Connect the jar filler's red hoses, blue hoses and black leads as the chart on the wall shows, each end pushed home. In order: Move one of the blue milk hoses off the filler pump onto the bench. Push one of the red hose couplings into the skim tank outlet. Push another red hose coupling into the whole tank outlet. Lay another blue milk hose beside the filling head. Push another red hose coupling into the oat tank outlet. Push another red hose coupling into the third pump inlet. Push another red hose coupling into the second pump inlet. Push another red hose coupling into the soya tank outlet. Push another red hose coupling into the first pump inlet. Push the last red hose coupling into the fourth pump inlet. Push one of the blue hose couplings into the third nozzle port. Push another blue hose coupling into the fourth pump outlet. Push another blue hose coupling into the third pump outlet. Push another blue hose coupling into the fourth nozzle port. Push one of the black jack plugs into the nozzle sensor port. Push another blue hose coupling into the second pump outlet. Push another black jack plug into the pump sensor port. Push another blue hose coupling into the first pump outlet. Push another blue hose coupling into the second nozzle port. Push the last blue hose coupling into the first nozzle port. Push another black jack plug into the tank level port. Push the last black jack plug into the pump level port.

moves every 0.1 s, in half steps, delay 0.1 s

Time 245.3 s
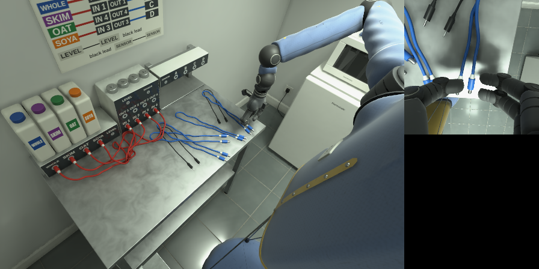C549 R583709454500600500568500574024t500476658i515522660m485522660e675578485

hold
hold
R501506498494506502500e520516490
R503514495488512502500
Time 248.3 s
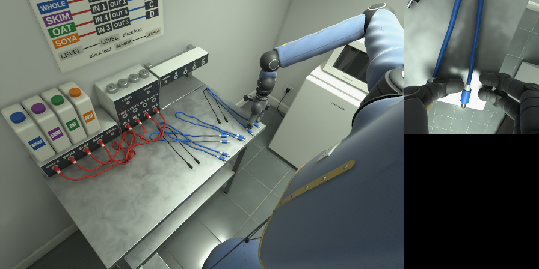C549 R592721461505600496554501584023t500476659i515522659m485522660e681584483

hold
Rt500500501i500501502
hold
R506500494500506500500
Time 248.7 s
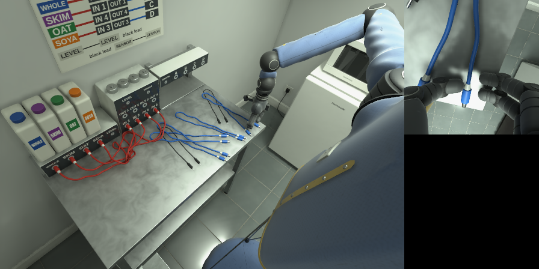C549 R592721461505600496554500584023t500476659i515521659m485522660e681584483

R510498486500518500500i500502502
R512498486500520500500t500501499i500500501m500499499
R508498493t500505497i500496499m500495498
R506498498t500509495i500494497m500493497
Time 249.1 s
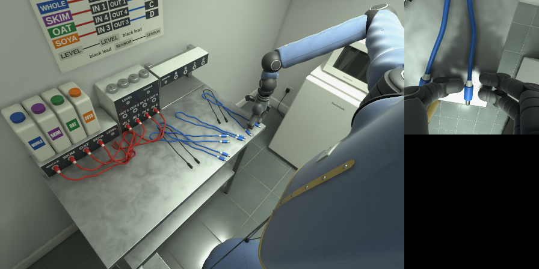C549 R594721459505600496562500579023t500476659i515521660m485522660e683584482

Ri500494497m500493497
Rt500505498i500495498m500495498
Rt500502500i500498500m500497500
Rt500506499i500495499m500494499
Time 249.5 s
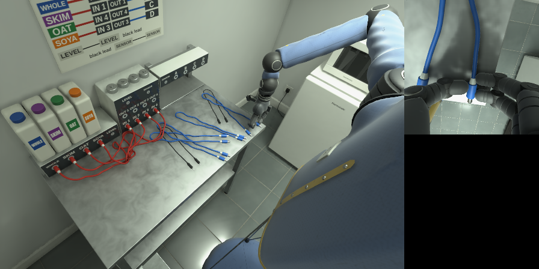C549 R595721460505600496562500578010t500484655i515515657m485516658e684584482

Rt500507497i500494498m500493498
Rt500508497i500494498m500493498
R499498498t500509496i500493498m500492497
hold
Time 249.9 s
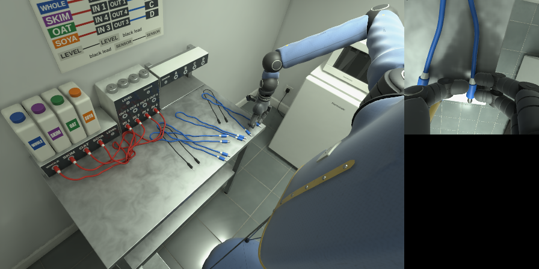C549 R595721460505600496562500578007t500484656i515513658m485515658e684584482

hold
Ri500493497m500491497
Rt500509495
hold
Rt500505497i500497499m500495498
Rt500498500i500504501m500502500
Rt500492502i500509502m500507501
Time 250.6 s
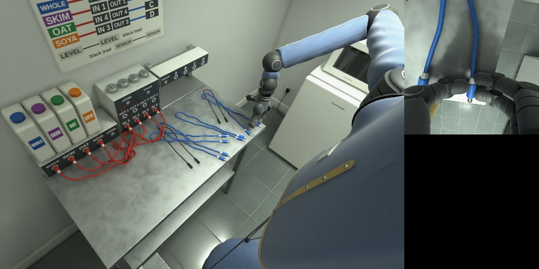C549 R595720460505600496562500578007t500484657i515513658m485515659e684584482

Rt500492502i500510501m500508501
Rt500492502m500508501
Rt500497501i500504501m500503501
hold
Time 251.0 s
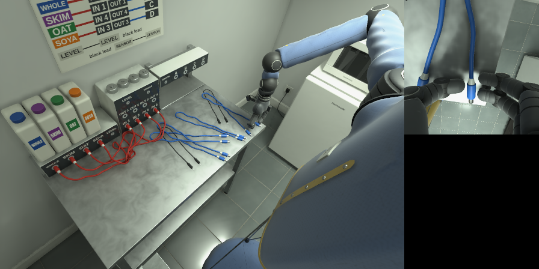C549 R595721460505600496562500578022t500477659i515521659m485522660e684584482

Rm500499500
Rt500501500
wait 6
R499498498500490500500
R498498499500480500500t500503500i500497501m500497500
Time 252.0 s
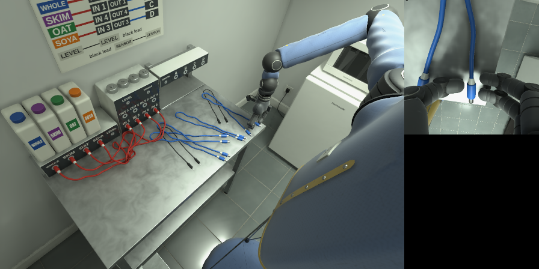C549 R595721460505600496562500579023t500477659i515522660m485522660e684584482

R498498501500486500500t500502499i500499500m500498499
R501498502t500505497i500496498m500496498
R502498499t500508496i500494497m500493497
Rt500507497m500494498
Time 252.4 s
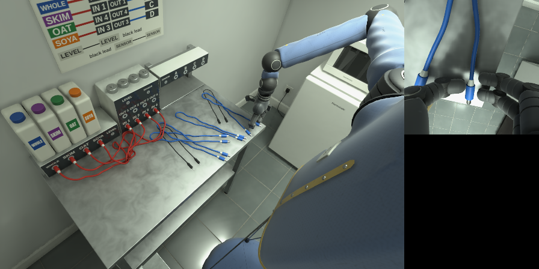C549 R594721460505600496555500584017t500480657i515520659m485519659e684584482

Rt500503499i500497499m500497499
Rt500506498i500495499m500495499
Rt500507497i500494498m500493498
Rm500494498
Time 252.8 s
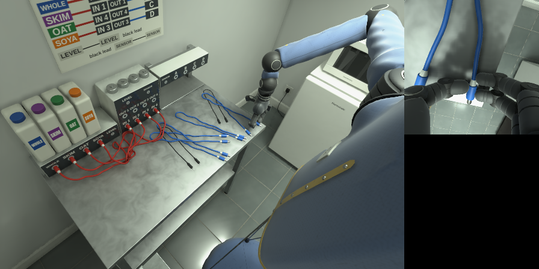C549 R594721460505600496555500584008t500485656i515515658m485516658e684584482

Rt500507497i500494498m500493498
Rt500508496i500493498m500492497
hold
Rt500509496m500492497
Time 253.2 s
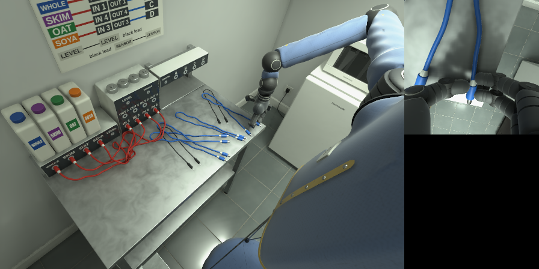C549 R594721460505600496555500584007t500485657i515514658m485515658e684584482

Ri500493497
R501494498
R499476498498500494500t500510495m500491497
R496452499492504488500
R483438507490522486500
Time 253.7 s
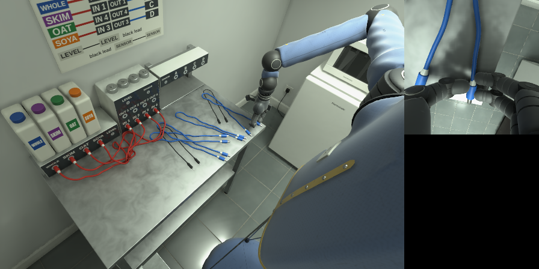C549 R595719460507600496555500584006t500485657i515514659m485515659e683584482

R471434515490542488500
R460432520491558490500
R457434523489568491500
R455434524489570493500
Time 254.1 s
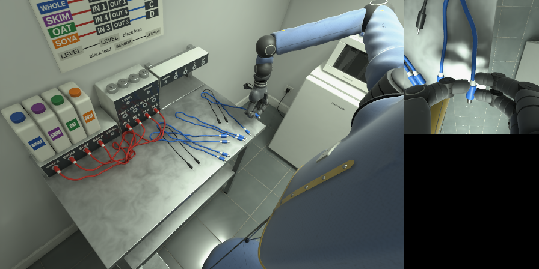C549 R589705463512598485576501564006t500486658i515514659m485515659e679581484

R455434524488570495500
R457438523489570497500
R457440523489572499500
R455446524492572500500
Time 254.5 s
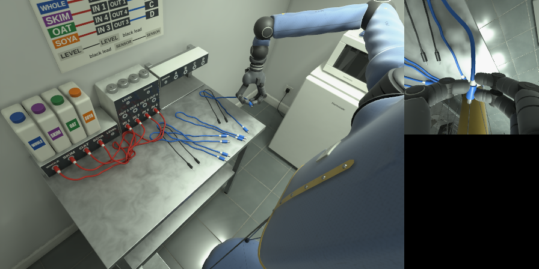C549 R579692469504596473599500515006t500486658i515514659m485515659e679579484

R455452524494572500500
R454462522496570501500
R453470523501570502500
R451476523502570501500
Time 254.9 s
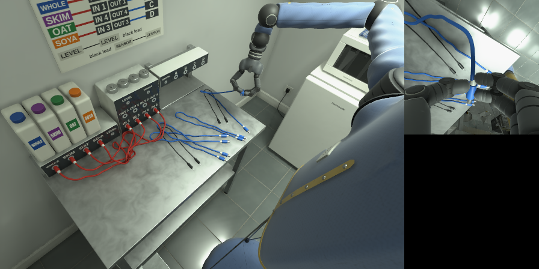C549 R568682475488595470592499461006t500486658i515514659m485515659e683579482

R450480521502572499500
R450484521503572497500e492482502
R450484521503572497500t500510494i500492496m500490496e479478506
R442480524503578497500
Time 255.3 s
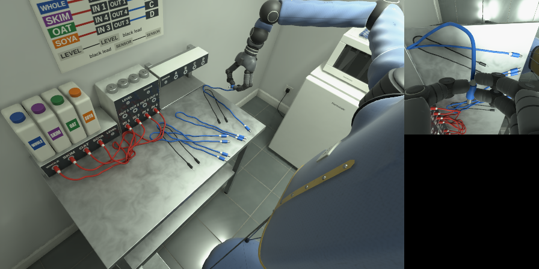C549 R557678480477596481561499421006t500486658i515513659m485515659e683578482

R444482523503576497500
R448486522501572496500
R448484522501572496500
R446484523501572496500e431482521
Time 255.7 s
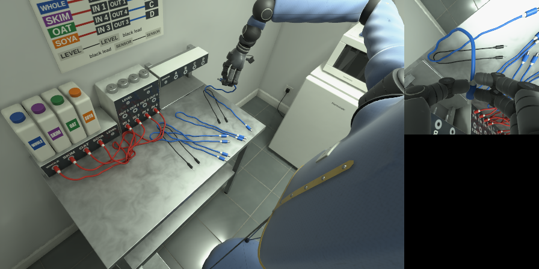C549 R545675487475597497507499400006t500485658i515513659m485515660e673575486

R446484523501570496500
R443486526498568494500
R442496530496562493500
R446510535495542489500
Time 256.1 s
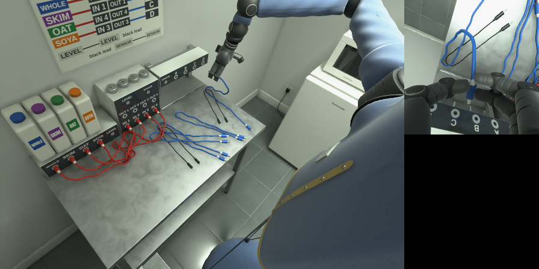C549 R533673493480598509455499411006t500485658i515513659m485515660e656571491

R450520536494522487500e407492511
R460524533493508490500e423496507
R468520526493502492500e434490503
R483510513
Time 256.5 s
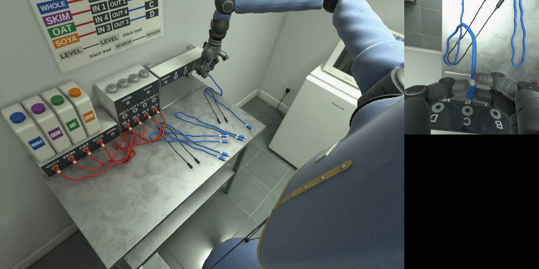C549 R522677502491599507437499422006t500485658i515513659m485515660e636569493

hold
hold
hold
hold
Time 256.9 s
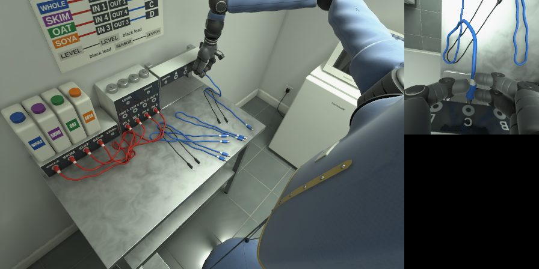C549 R520679504493600505437499422006t500485658i515513659m485515660e632568493

R486496508496500493500e456484499
R474494516492500486500e428466497
R473496514493500490500e438472496
R486502508e468488497
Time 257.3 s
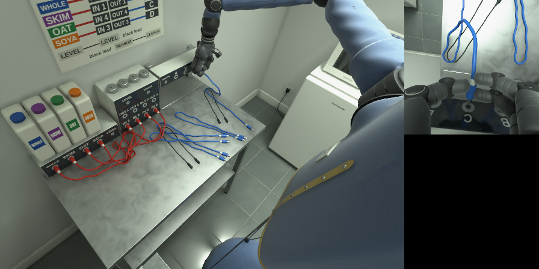C549 R517679506497600502437500422006t500485658i515513659m485515660e623564493

R495500506e485490498
R497496503e487488498
Re491494498
hold
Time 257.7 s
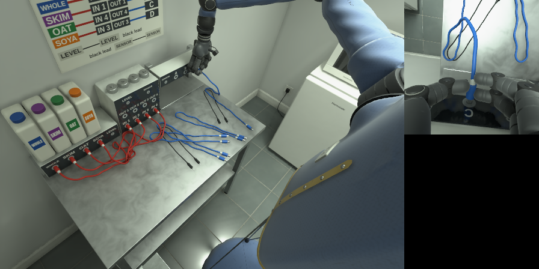C549 R515679508499600501437500422006t500485658i515513659m485515660e619560492

hold
hold
R493496504
R488496508t500513492i500490495m500488494
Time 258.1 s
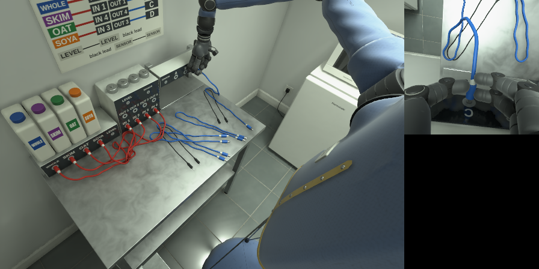C549 R515679508499600501437500422006t500485658i515513659m485514660e619560492

R486498510t500514492
R485498511
hold
R489498505
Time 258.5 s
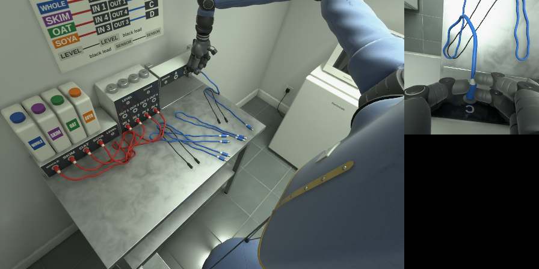C549 R514679510499600501437500422006t500486658i515513659m485515660e617560492

hold
hold
R496498501t500512493i500491496m500489495
R499498498t500504497i500498498m500496498
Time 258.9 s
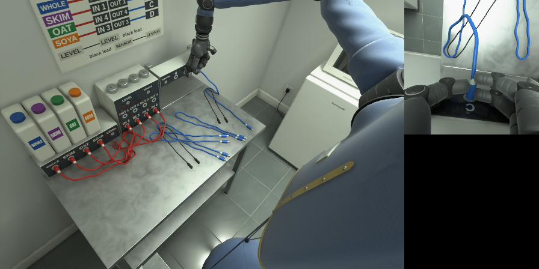C549 R513679510499600501437500422006t500486658i515513659m485515660e616560492

R499498496t500494500i500506500m500504500
Rt500491501i500509501m500507501
Rt500491501i500510501m500508501
Ri500506501
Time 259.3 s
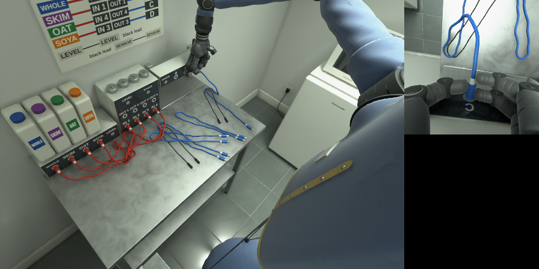C549 R513679510499600501437500422013t500481658i515517659m485517660e617560492

Rt500498500i500502500m500502500
R503492495
R506474492
R514458485500498500500
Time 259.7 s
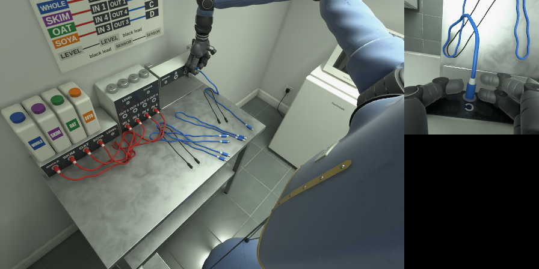C549 R513679510499600501437500422024t500476659i515522660m485522660e617560492

R534454467500490500500
R554464450500478500500e556486500
R561484446500456500500e558492499
R558506451499434498500e550502499
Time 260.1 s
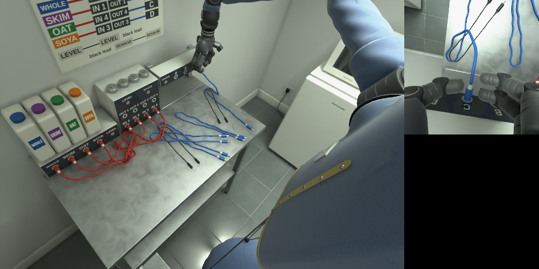C549 R520671504498600501444500417024t500476659i515522660m485522660e627556492

R555518454499424498500e544508499
R553518455499424498500e546508499
R555518454501424498500e548510498
R555516454501426498500e543510497
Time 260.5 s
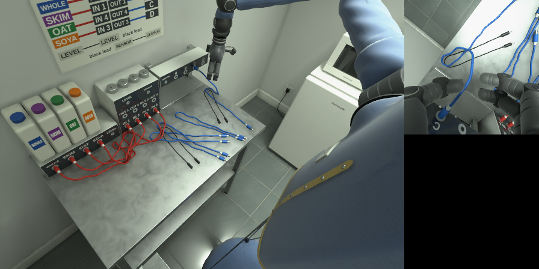C549 R533674493498600500495500400024t500476659i515522660m485522660e638556492

R555518454499424498500e545512497
R555520454499424498500e547512496
R555524454499424498500
R554526457500424500500
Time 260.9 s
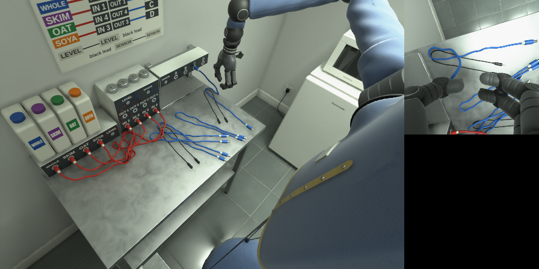C549 R545679484499600500551500414024t500476659i515522660m485522660e648558491

R556530456500424500500
R555532454502424499500e542518494
R555536454501424498500e538516495
R555540454499424498500e536524493
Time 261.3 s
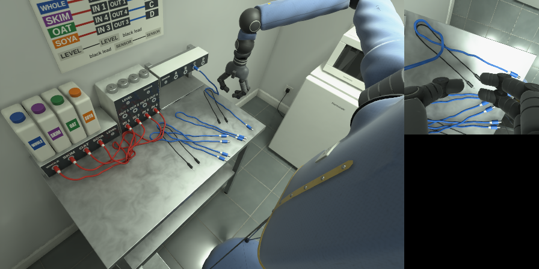C549 R557686474499600500590501456024t500476659i515522660m485522660e658563489

R553544455500424500500e541528492
R555548454500422500500e543530491
R556548456502424499500e543530491
R554548457502426499500e537528491
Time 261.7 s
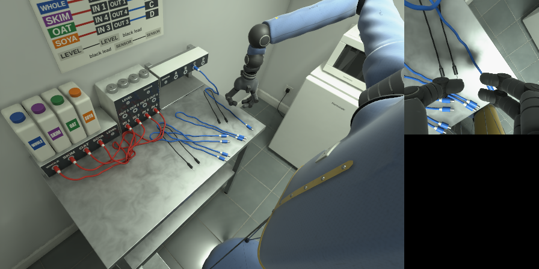C549 R569696465500600499599500515024t500476659i515522660m485522660e665568488

R550544458500432500500e539524490
R543538462500442500500e533528490
R532526474500456500500e529526491
R521518481500470500500e529528491
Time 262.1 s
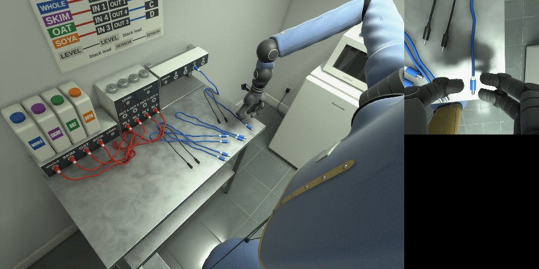C549 R580706456500600500579500562024t500476659i515522660m485522660e671573486

R509506489501486502500e521518494
hold
hold
R501498498
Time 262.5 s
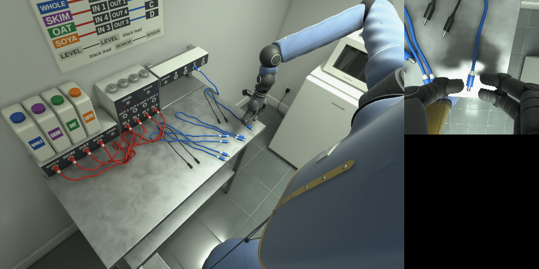C549 R583709454500600500569500572024t500476659i515522660m485522660e675576485

R501500498499500498500
R501506498494504494500e491510505
R499514498489510491500
R500520500488512487500
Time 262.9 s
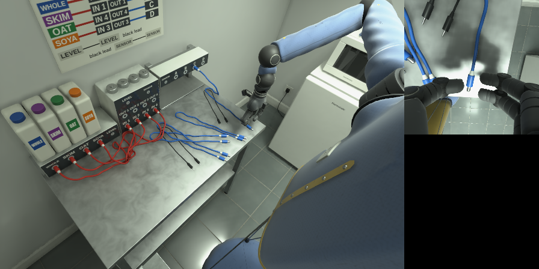C549 R583710454502600498570500571024t500476659i515522660m485522660e673577486

R500522500488510487500
R499522498491508492500
R499524498
R501524498
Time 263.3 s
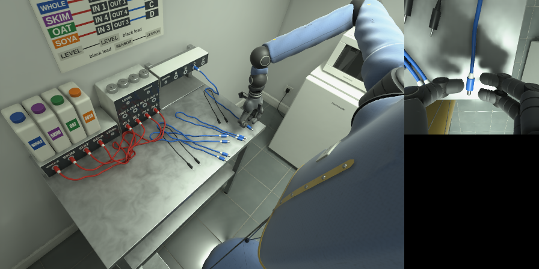C549 R583715454509599489576500565024t500476659i515522660m485522660e666578488

R501522498t500504500i500497500m500497500e507530496
R502512499t500503499i500499499m500498499e515528495
Rt500503500i500497500m500497500
R502496499t500502499i500499500m500498499
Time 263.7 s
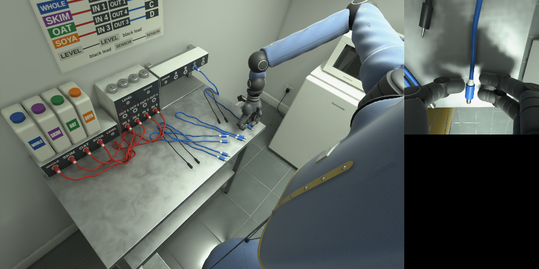C549 R584720454510599489576500565020t500478659i515520659m485521660e666582488

Rt500504498i500497499m500497498
Rt500507497i500495498m500495498
Rt500509496i500492497m500492497
Rt500500502i500499502m500499502
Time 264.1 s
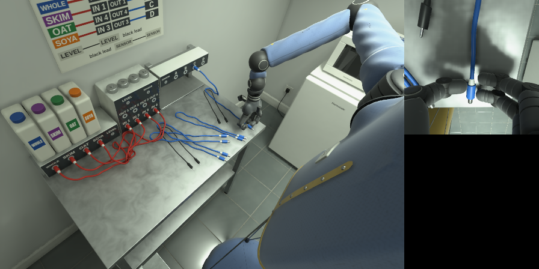C549 R584720455509599489576500565013t500482657i515518659m485517658e666582488

Rt500496503i500498503m500502502
Ri500498502
Rt500497501i500496501
Ri500495500
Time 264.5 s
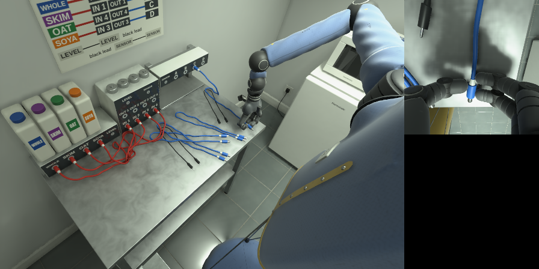C549 R584720455509599489576500565012t500482659i515514660m485517660e667582488

Ri500495500
Ri500495500
Ri500495500
Rt500504498i500498499m500497499
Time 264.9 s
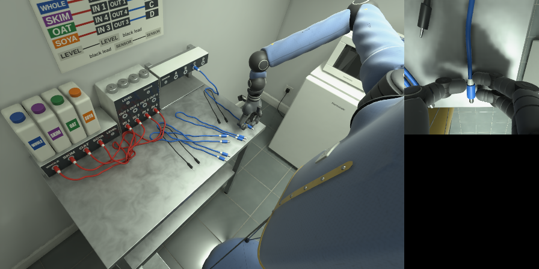C549 R584720455509599489576500565011t500480659i515510660m485518660e667582488

Rt500509496i500495497m500494497
Rt500513494i500493495m500490496
Rt500511495m500492497
Rt500508496i500494496m500493497
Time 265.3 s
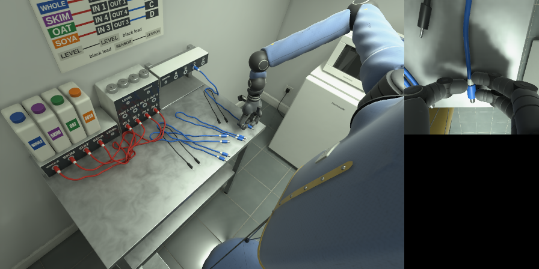C549 R584720455509599489576500565007t500483658i515508660m485517660e667582488

hold
Rt500508496
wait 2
R499474498494500495500
R495450497489504491500
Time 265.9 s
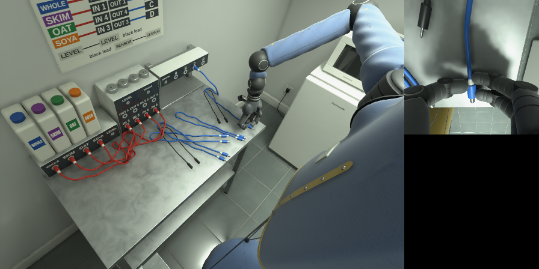C549 R584720455509599489576500565007t500483658i515509660m485517660e667582488

R474438497489522491500t500509496i500492496
R455436495489542493500t500510495m500492496
R440434495490558495500t500511495i500491495m500491496
R431432494493568496500t500511494i500490494m500490495e494484502
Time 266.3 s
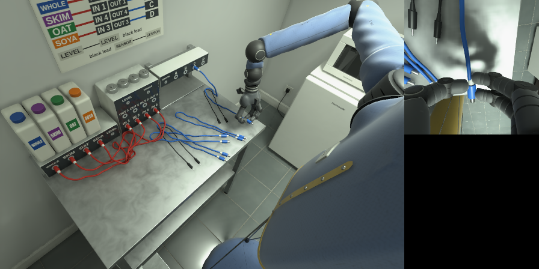C549 R579708454512597479586500552007t500484658i515509660m485517660e664579489

R431432492493570498500t500511494e502484499
R429432492492572500500e509486495
R431436492492570500500
R428440490492570502500
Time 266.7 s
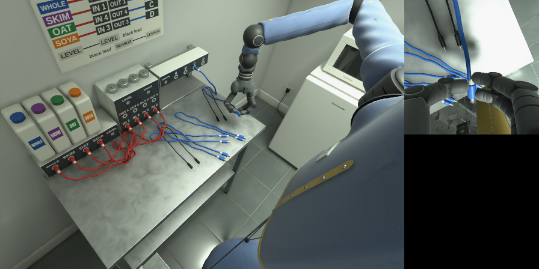C549 R563694453500596471600500500006t500484658i515509661m485517660e664576489

R428452490495572504500
R426462489499572502500
R424474490500572500500e483496507
R421484488500572500500e465494509
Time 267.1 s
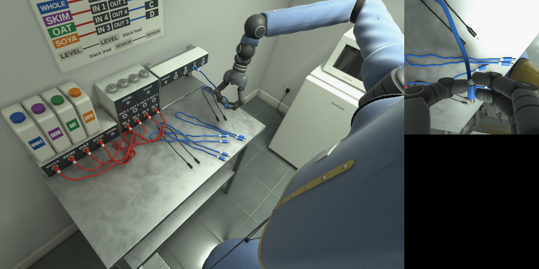C549 R546683452484595473586500448006t500484658i515509661m485517660e664575489

R419492487502572499500
R419498487502570499500
R417500488501572498500
R419502487503572495500e397496512
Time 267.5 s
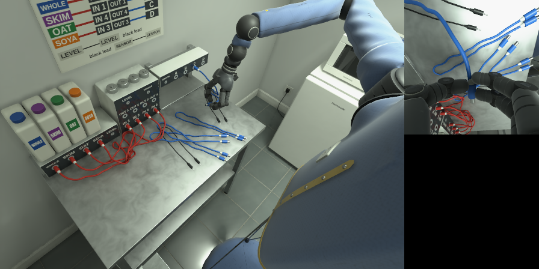C549 R527682450474595485546499411006t500484658i515509661m485517660e650574492

R417502488503572495500e383490508
R417502488501570496500e380490503
R416502486501570496500e372490497
R416504486501572496500e367494490
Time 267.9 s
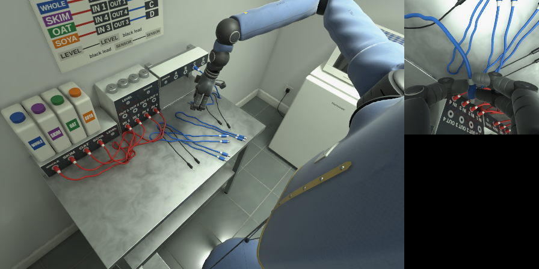C549 R509683449474597501493499400006t500484658i515509661m485517660e624572494

R415502488499572496500e367496482
R415502490499572496500e369492475
R420512497498562494500e373480467
R423520507496550493500e392486468
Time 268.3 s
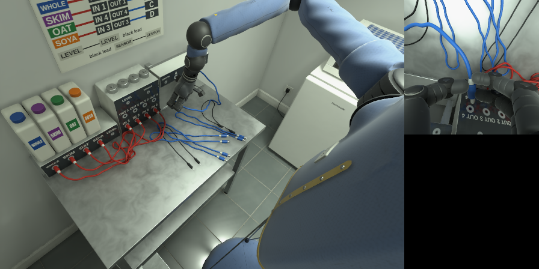C549 R490685447481597512442499418006t500484658i515509660m485517660e595570490

R437528519494530494500e428502476
R456538528494512494500
R469534530494504494500
R474526525494500495500
